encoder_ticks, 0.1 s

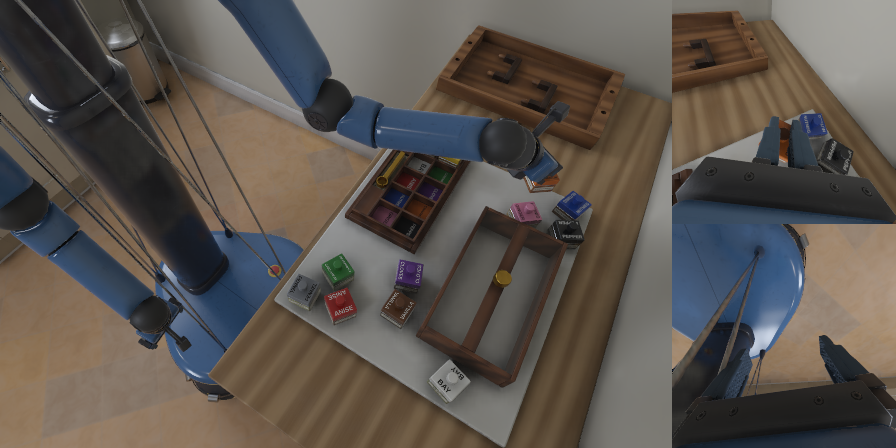R joints 0 -28 69 0 -59 172, 59 -216 539, -30 0 -95, 14 -99 -4, 94. L joints 12 25 77 -37 -66 -130, 664 471 928, 41 66 -63, 85 -53 0, 16. Torso joints 689. Base. Camera 617 -212 1568, -31 42 -85, 82 58 -1
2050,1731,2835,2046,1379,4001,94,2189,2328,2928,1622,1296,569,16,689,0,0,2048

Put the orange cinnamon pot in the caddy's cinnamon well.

2052,1731,2836,2046,1380,3999,94,2178,2252,3093,1670,1253,470,0,689,0,0,2048
